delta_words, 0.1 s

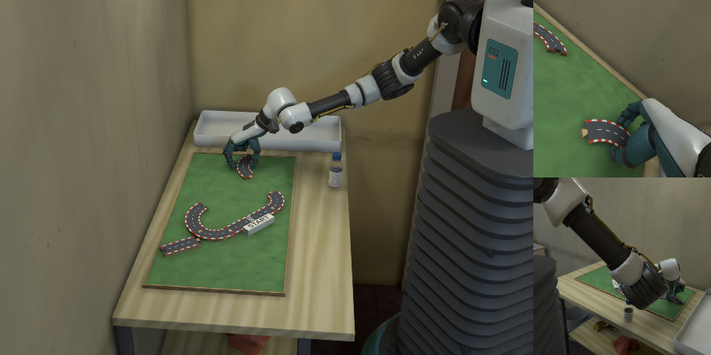R -63 926 1591, -4 100 0, -100 -4 5, 41, tips 15 19 124, 23 75 125, 7 75 125, -10 40 66, -21 39 59. Base. Camera 1636, 0 52 85, 100 -1 0

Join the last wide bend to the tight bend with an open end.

R right 1 down 2 close 6t500506499i500498500m500498500r500500499l500500500 B500500500
